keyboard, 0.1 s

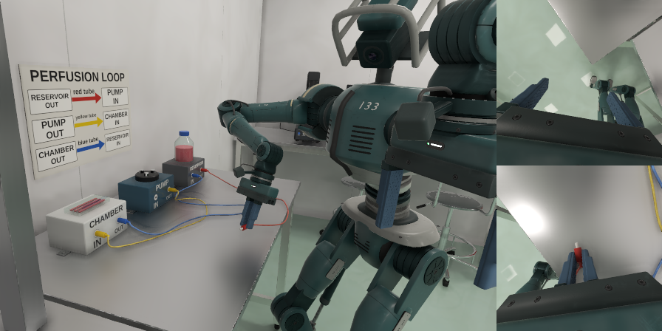R 19 403 815, -26 93 -28, -74 0 67, 12. L 202 160 302, 0 100 0, -39 0 92, 110. Base. Camera 454, 1 27 96, 100 -5 0

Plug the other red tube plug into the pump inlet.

R> a18 r8 w10 e4 x12
